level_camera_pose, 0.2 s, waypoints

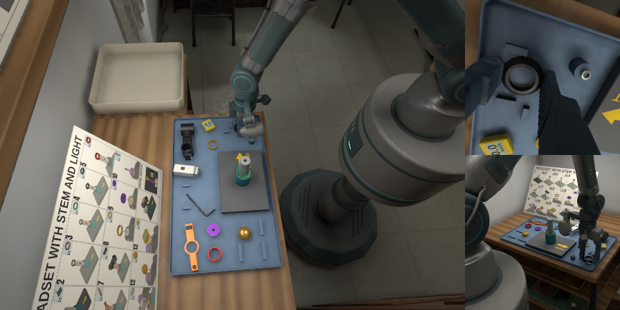R 57 785 518, 0 100 -7, 8 -7 -99, 45. Camera 801, 3 88 48, 100 -3 0
R514696379500600493508493401045

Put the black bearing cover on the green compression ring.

R514697379501600491508491401041
